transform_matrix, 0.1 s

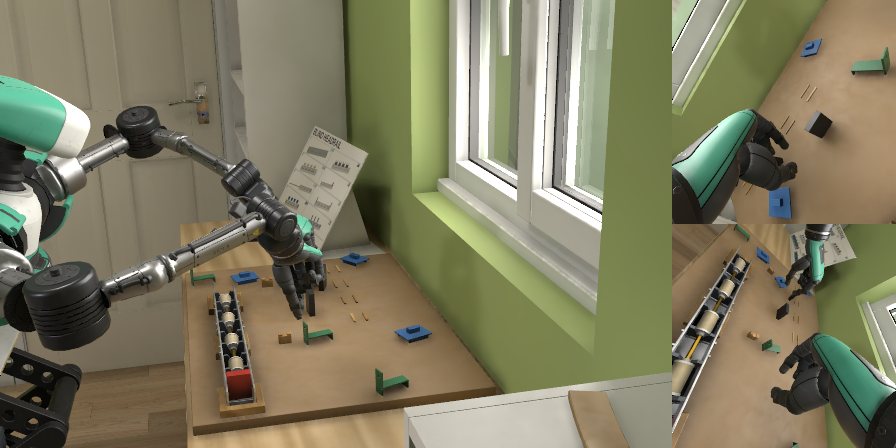R 604 -212 138, 16 -4 -99, 27 96 1, 11, tips 14 29 124, 16 66 125, 7 43 74, -10 41 65, -22 39 60. L 639 93 97, 4 13 -99, -94 34 0, 10, tips 16 -29 124, 16 -66 125, 6 -43 74, -10 -41 66, -21 -39 60. Base. Camera 457 -1504 686, 16 94 -30, 98 -18 -4
right matrix: -0.950 0.267 0.159 0.604 0.265 0.964 -0.038 -0.212 -0.164 0.006 -0.987 0.138; gripper: 0.011; thumb: 0.014 0.029 0.124; index: 0.016 0.066 0.125; middle: 0.007 0.043 0.074; ring: -0.010 0.041 0.065; little: -0.022 0.039 0.060
left matrix: -0.337 -0.940 0.043 0.639 -0.931 0.340 0.132 0.093 -0.139 0.004 -0.990 0.097; gripper: 0.010; thumb: 0.016 -0.029 0.124; index: 0.016 -0.066 0.125; middle: 0.006 -0.043 0.074; ring: -0.010 -0.041 0.066; little: -0.021 -0.039 0.060
base: 0.000 0.000 0.000

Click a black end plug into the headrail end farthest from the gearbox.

right matrix: -0.950 0.267 0.159 0.604 0.265 0.964 -0.038 -0.212 -0.163 0.006 -0.987 0.138; index: 0.015 0.065 0.125; middle: 0.006 0.044 0.074; ring: -0.010 0.041 0.066; little: -0.021 0.039 0.060
left matrix: -0.336 -0.941 0.044 0.671 -0.932 0.339 0.131 0.126 -0.138 0.003 -0.990 0.097; gripper: 0.009; thumb: 0.015 -0.032 0.124; index: 0.015 -0.064 0.125; middle: 0.006 -0.043 0.073; ring: -0.010 -0.041 0.065; little: -0.021 -0.039 0.059
